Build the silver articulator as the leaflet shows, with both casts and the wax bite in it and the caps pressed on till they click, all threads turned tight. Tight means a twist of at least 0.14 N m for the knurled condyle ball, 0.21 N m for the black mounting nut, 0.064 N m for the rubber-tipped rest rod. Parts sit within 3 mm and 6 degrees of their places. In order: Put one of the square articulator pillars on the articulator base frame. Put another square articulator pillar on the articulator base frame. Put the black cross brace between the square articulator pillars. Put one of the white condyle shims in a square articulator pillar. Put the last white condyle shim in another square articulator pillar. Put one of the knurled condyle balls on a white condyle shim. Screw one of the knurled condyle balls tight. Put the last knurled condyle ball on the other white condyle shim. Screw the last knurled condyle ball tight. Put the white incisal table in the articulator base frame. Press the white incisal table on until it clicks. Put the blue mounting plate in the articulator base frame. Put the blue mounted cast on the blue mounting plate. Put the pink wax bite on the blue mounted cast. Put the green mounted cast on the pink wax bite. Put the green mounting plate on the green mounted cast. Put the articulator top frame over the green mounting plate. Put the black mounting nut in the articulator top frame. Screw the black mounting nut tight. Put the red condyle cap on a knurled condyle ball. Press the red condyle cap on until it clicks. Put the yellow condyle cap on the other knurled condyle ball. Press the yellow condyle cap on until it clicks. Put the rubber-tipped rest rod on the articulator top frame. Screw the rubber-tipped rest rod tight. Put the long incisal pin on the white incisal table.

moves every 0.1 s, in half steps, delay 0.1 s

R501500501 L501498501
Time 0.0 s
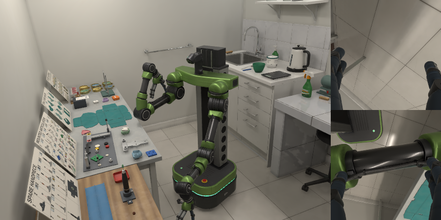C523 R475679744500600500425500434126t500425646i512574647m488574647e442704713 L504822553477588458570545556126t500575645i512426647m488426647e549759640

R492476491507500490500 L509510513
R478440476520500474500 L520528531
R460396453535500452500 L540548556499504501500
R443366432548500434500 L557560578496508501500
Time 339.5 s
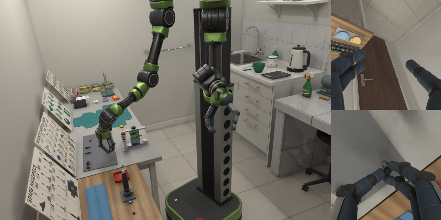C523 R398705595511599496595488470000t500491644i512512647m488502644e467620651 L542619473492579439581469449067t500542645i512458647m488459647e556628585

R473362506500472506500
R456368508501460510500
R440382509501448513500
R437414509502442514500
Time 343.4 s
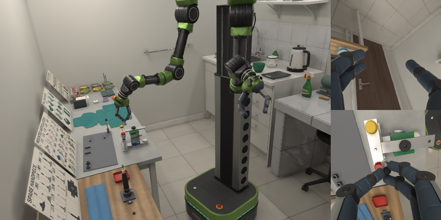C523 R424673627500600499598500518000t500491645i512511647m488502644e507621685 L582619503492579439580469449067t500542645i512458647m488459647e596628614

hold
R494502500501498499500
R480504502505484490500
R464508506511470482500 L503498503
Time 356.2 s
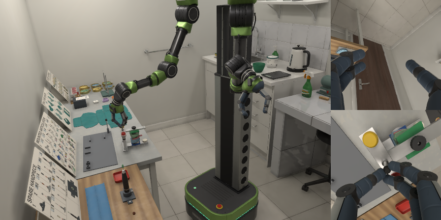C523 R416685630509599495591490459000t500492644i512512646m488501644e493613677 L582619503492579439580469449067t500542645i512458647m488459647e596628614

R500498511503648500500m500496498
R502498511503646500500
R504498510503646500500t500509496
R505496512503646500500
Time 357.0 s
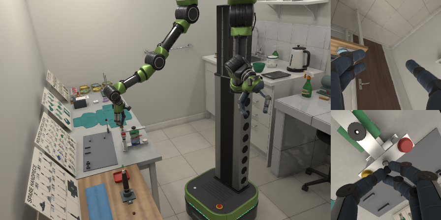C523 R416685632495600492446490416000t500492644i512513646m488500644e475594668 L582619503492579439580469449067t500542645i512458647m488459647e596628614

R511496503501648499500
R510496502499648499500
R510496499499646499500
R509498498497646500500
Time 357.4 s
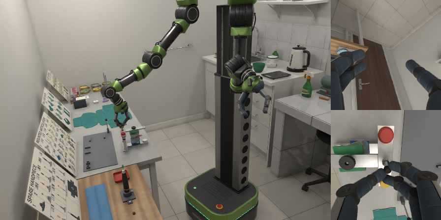C523 R417685633491600500401491487000t500492644i512513646m488500644e475598673 L582619503492579439580469449067t500542645i512458647m488459647e596628614

R507498496497646500500
R506498495497648500500
R505498493499648501500
R502498493499648501500
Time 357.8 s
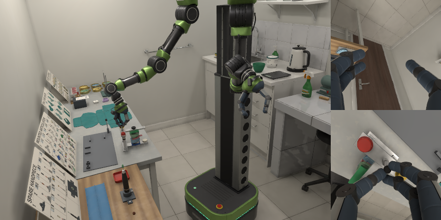C523 R418685632494600507425491566000t500492644i512513646m488500644e484608680 L582619503492579439580469449067t500542645i512458647m488459647e596628614

R500498494499648501500
R499498493497648503500
R497498494497648503500
R495498494498642504500
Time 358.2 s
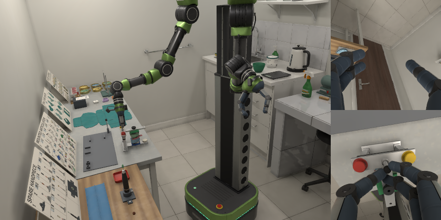C523 R418685630502599510501490599000t500492644i512512646m488500644e493615685 L582619503492579439580469449067t500542645i512458647m488459647e596628614

R493498495498634504500
R493498498500608506500
R496498498500566506500
R497498500500530506500
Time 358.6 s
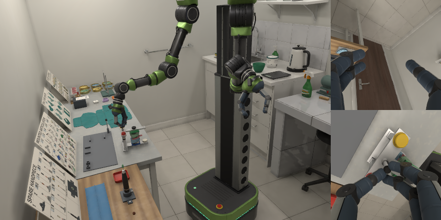C523 R417685630508599507567490573000t500492644i512512646m488500644e498618685 L582619503492579439580469449067t500542645i512458647m488459647e596628614

R499498501
hold
hold
hold
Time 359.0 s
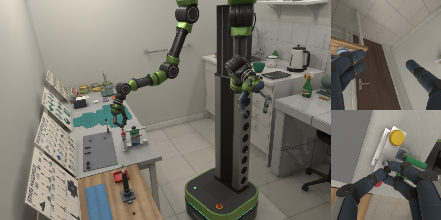C523 R417685629506600506573491568000t500492644i512513646m488500644e498618685 L582619503492579439580469449067t500542645i512458647m488459647e596628614

hold
R501496501
R500496500
hold
R500496500
Ri500489495
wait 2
Rt500505498i500493498m500498499
Rt500501500i500499500m500499500
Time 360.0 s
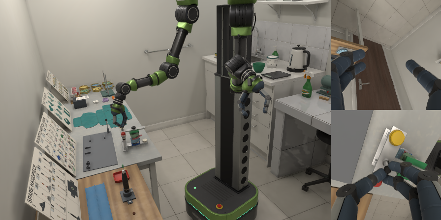C523 R417685629506600506573491568000t500492644i512513646m488500644e498618685 L582619503492579439580469449067t500542645i512458647m488459647e596628614

R501496501500498500500t500499500i500501500m500501500
R503496503500490500500t500497500i500502500m500503500
R506496503500452500500t500496500i500503500m500504500
R507500505500410500500t500492500i500507500m500512501
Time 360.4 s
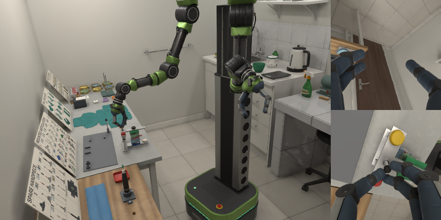C523 R417685629506600507570491571002t500490644i512515647m488502644e498618685 L582619503492579439580469449067t500542645i512458647m488459647e596628614

R508500506499378499500t500492501i500506500m500514502
R507500507499362499500i500502500m500512502
R504498507497356500500i500499500m500508502
R504498507497354500500m500504501
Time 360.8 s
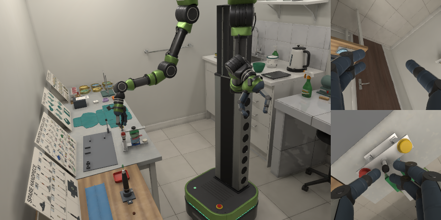C523 R418685630501599510509490599019t500482645i512520647m488515646e493615684 L582619503492579439580469449067t500542645i512458647m488459647e596628614

R504496507499356499500t500499500
R502496509499356499500
R501496507500356497500m500501500
R500498508500354497500
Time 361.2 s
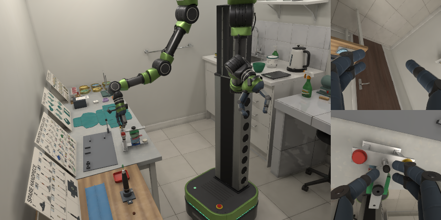C523 R418685632493600507431490572020t500481645i512519647m488518647e483608680 L582619503492579439580469449067t500542645i512458647m488459647e596628614

R498496507500354497500
R498496507500356497500
R497496506500356497500
R497496506501356499500
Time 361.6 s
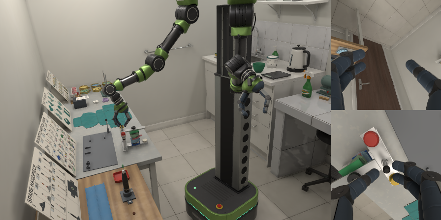C523 R417685632490600499401490496021t500481645i512519647m488518647e474597672 L582619503492579439580469449067t500542645i512458647m488459647e596628614

R497496506501356499500
R496496504503356500500
R496496501503356500500
R497496500501354501500
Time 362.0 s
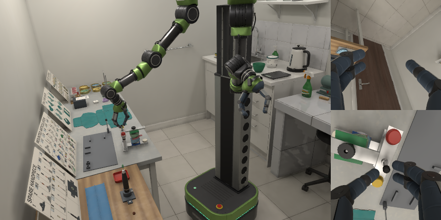C523 R416685632495600492437491423021t500481645i512519647m488518647e474594667 L582619503492579439580469449067t500542645i512458647m488459647e596628614

R499498499501354501500
R497498497500354503500
R499498496500356503500
R499498496500356503500
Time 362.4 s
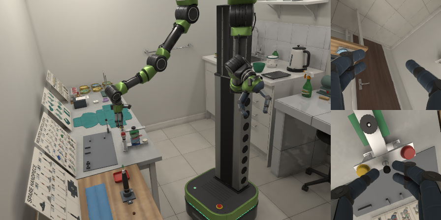C523 R415685631503599490516490402021t500481645i512519647m488518647e484604670 L582619503492579439580469449067t500542645i512458647m488459647e596628614

R500498494501356504500
R502498493501354504500
R505498493500354503500
R506498495499356501500
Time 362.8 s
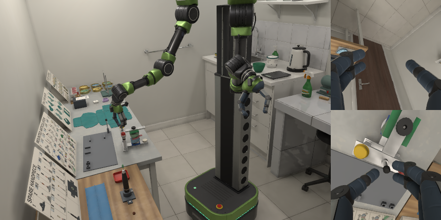C523 R415685630509600496584490447021t500481645i512519647m488518647e493613676 L582619503492579439580469449067t500542645i512458647m488459647e596628614

R506498497497358503500
R504498499497366503500
R503498500496402504500
R500498500497446503500
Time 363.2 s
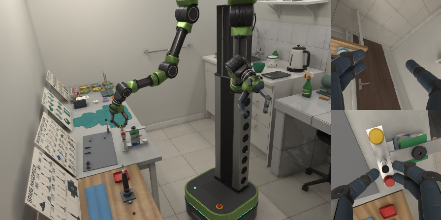C523 R416685629510599503596490525021t500481645i512519647m488518647e498617682 L582619503492579439580469449067t500542645i512458647m488459647e596628614

hold
hold
hold
hold
